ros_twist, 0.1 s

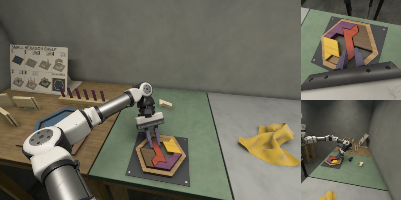R 617 -132 36, -62 -7 -78, -10 99 0, 22. Base. Camera 254 -22 535, 78 -20 -59, -25 -97 0

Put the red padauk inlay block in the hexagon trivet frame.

twist: {linear: {x: 0.000, y: 0.000, z: 0.000}, angular: {x: 0.00, y: 0.00, z: 0.00}}
gripper: {position: 0.036}
cmd_vel: {linear: {x: 0.000, y: 0.000}, angular: {z: 0.00}}
